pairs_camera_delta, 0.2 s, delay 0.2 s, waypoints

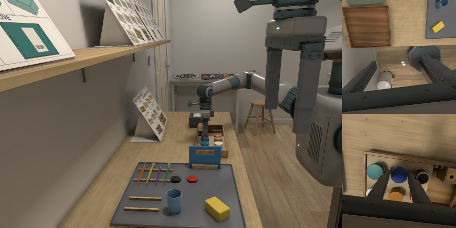R 189 129 1435, 3 95 30, 12 -30 95, 51. L 211 -2 484, 4 95 30, 2 -30 95, 128. Base. Camera 627, -4 -95 -30

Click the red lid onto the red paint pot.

R: position x=-15 y=-52 z=-62 rotation rx=+0.1 ry=+0.0 rz=-0.3 | L: position x=+0 y=+0 z=+0 rotation rx=+0.0 ry=+0.0 rz=+0.1 | base forward=+0 left=+0 turn_left=+0.0
